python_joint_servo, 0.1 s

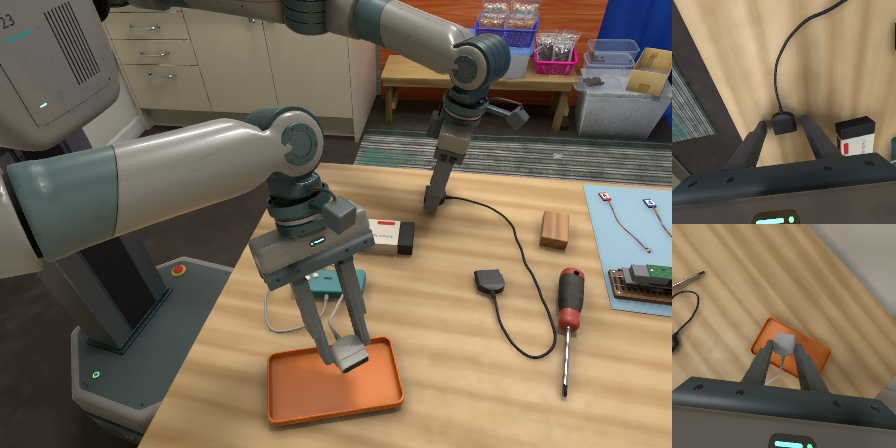R joints 92 35 -100 92 -110 85 -78, 725 -260 80, 27 -24 -93, -68 -74 -1, 40. L joints 84 7 -93 33 95 -92 29, 766 135 18, -19 0 -98, 4 -100 0, 66. Torso joints 653. Camera 863 -540 563, -31 67 -67, 94 34 -9
right.servo_j([1.607, 0.607, -1.747, 1.603, -1.919, 1.477, -1.357])
right.gripper.move(0.040)
left.servo_j([1.459, 0.117, -1.620, 0.576, 1.651, -1.611, 0.498])
left.gripper.move(0.066)
torso.move(0.653)

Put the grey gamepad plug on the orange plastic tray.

right.servo_j([1.608, 0.603, -1.746, 1.600, -1.918, 1.479, -1.357])
right.gripper.move(0.028)
left.servo_j([1.459, 0.125, -1.619, 0.594, 1.650, -1.610, 0.507])
